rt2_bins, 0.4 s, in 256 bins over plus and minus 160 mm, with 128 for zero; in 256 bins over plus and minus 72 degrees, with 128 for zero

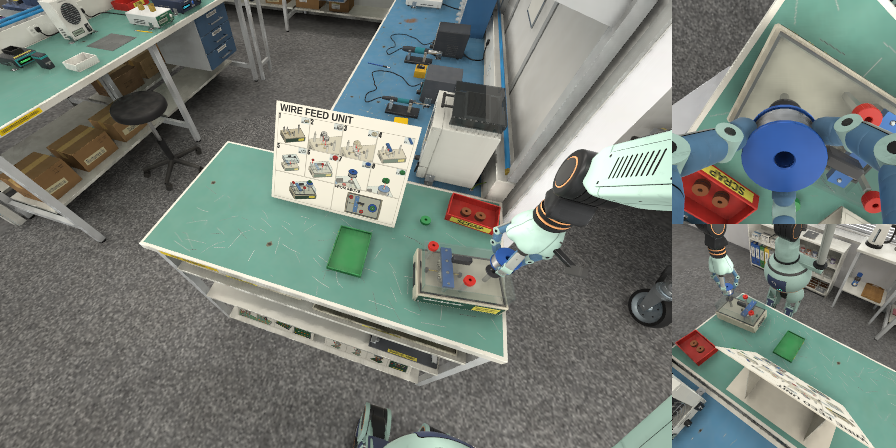R 429 -41 985, 0 0 -100, -14 99 0, 42, tips 0 -29 146, 26 15 146, -24 14 146. Base. Camera 41 232 1525, 55 18 -82, 31 -95 0

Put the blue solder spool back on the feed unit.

0 128 128 121 128 128 128 206 128 128 128 128 128 128 128 128 128 128 128 128
